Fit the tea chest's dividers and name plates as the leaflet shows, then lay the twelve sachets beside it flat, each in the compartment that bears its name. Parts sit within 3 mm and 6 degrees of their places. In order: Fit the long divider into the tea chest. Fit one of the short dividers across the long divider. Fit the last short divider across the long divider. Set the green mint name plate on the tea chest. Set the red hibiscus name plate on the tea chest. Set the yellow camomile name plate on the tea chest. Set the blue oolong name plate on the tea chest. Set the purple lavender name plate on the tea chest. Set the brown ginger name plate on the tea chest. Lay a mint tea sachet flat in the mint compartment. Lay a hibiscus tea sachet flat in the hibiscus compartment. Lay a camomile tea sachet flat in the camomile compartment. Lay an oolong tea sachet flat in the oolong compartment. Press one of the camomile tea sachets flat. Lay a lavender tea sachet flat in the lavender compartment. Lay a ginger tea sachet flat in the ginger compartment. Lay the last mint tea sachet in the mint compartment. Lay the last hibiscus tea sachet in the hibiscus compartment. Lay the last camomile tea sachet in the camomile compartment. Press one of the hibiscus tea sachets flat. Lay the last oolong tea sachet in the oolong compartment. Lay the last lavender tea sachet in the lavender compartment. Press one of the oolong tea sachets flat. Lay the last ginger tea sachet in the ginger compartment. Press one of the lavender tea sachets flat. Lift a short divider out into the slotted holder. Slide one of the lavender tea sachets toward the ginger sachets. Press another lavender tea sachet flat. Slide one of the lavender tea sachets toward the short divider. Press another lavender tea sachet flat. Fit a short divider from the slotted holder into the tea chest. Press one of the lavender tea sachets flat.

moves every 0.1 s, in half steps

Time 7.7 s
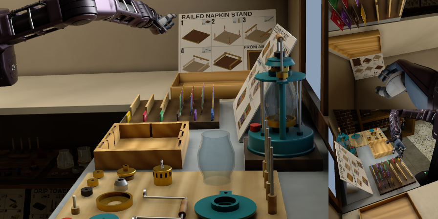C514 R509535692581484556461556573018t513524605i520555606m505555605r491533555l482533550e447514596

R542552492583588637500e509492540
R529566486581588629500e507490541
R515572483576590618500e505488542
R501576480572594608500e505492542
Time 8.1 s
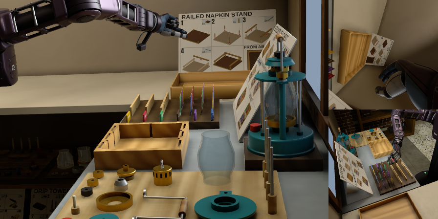C514 R516549688588546510497484599018t513524605i520555606m505555605r491533555l482533550e449513603

R490576478566594598500e504492540
R479576475559596588500e503492538
R472572475550594577500e503494538
R463564476542590566500e503496534
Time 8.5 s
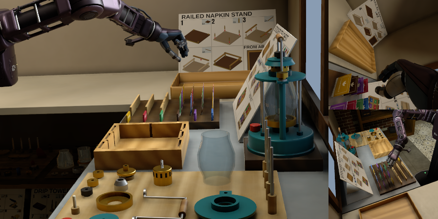C514 R512565682547588494567469567018t513524605i520555606m505555605r491533555l482533550e450511610

R460556476533584555500e502496532
R459548477526576545500e500492529
R461540480519568537500e500496526
R462532482514560529500e500496522
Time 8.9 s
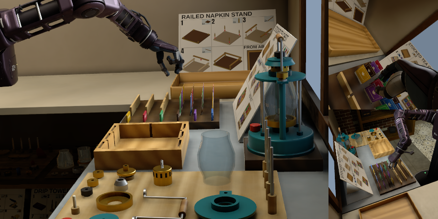C514 R504575678514599497597487519018t513524605i520555606m505555605r491533555l482533550e450511616

R469524485508548523500e500498519
R475516487505536516500e500496514
R483510492504524509500e499498510
R489504498502514506500
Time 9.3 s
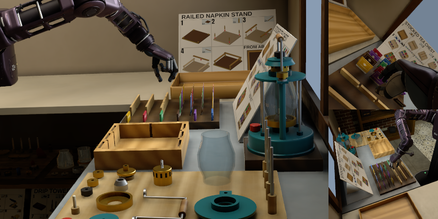C514 R499579675502600500600498494018t513524605i520555606m505555605r491533555l482533550e450510618

hold
R497498502
hold
hold
R497520499e506520494
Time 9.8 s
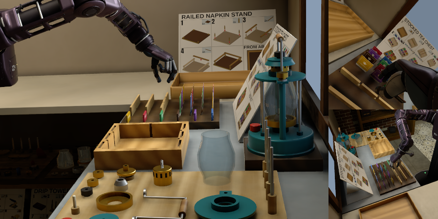C514 R498579675500600500599500490018t513524605i520555606m505555605r491533555l482533550e450510619

R496542498499500498500e513542494
R497566495
R497574495501500497500t500505500i500494500m500494500
R496568498e511552498
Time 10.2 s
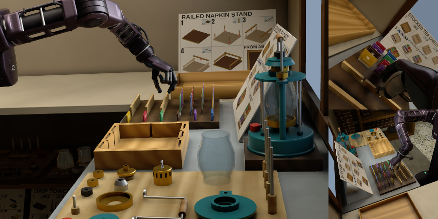C514 R498590674500600500599500490017t513525605i520554606m505554606r491533555l482533550e452518618

R496554500t500505500i500494500m500494500
R498530501t500505500i500493500m500494500
Rt500505500i500494500m500494500
R498500501t500505500i500494500m500494500
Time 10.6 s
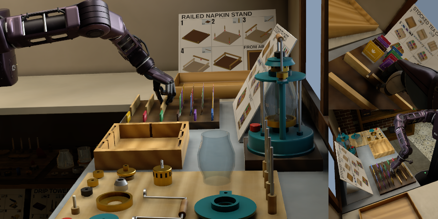C514 R498597674501600500599499490004t513530605i520546606m505546606r491533555l482533550e453524618

Rt500504498i499497498m500498498
Rt501509496i499496497m499497497r500501498l501500499
Rt501511496i499497498r500500497l501500498
Rt501513496i499495498m500496498
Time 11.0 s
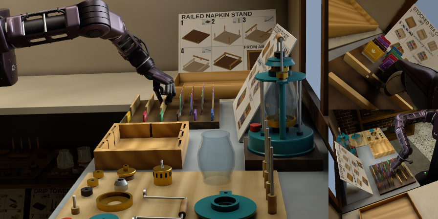C514 R498597674501600500599499490002t513530604i520545606m505545605r491534554l482533549e453524618

Ri499494498m500495498r500500498l501500498
Rt501510497r500500498l501500498
R498496501
R498482501r500500498l500500498
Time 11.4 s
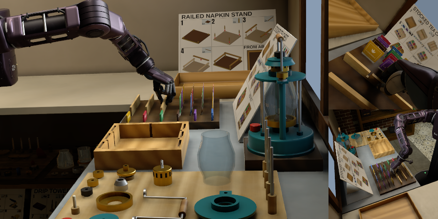C514 R498597674501600500599499490002t513531605i521545606m505545605r492533551l483533546e453524618

R497464502
R497448502r500500498l500500498
R496438500
R497424488e489452479
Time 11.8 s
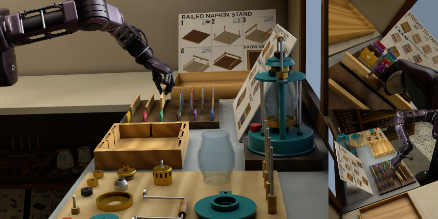C514 R498589674501600500599499490002t513531605i521545606m505546605r492533549l482533544e452520616

R494414473r500501498l500501499e484444465
R489434438498500501500e480452436
R486468404e479472411
R484494382497500499500e473486396
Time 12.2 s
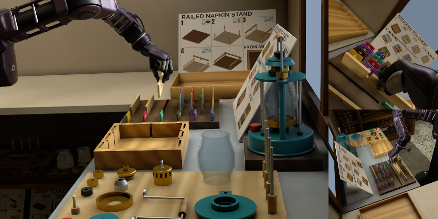C514 R496577660501600500599499490002t513531605i521545606m505546605r492534548l482534543e449511605

R482500376497500499500
R481502379
R481502379496502500500
R481502379e448504400
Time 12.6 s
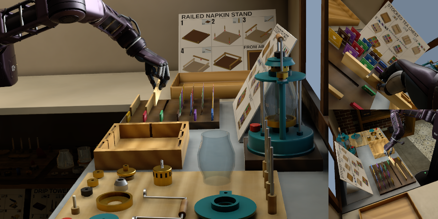C514 R493578637501600498599498489002t513531605i521545606m505546605r492534548l482534543e442511585

R481502379e441506405
R482502380e435522404
R481502379496500500500e427536402
R483502378e423540409
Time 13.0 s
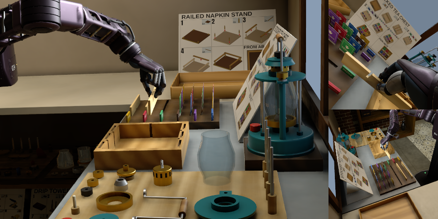C514 R490578614501600497599498489002t513531605i521545606m505546605r492534548l482534543e430515566

R484502379e418548417
R482502380497502499500
R482502380
R483502385497502499500t502511496i498493497r500501500l500501499
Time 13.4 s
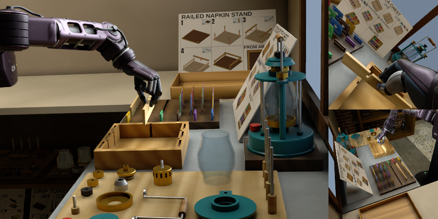C514 R487579590502600495599498489002t513531605i521545606m505546605r492534548l482534543e415523552

R485506391
R487518420497500499500
R493526452
R498522482t502511497r499501499
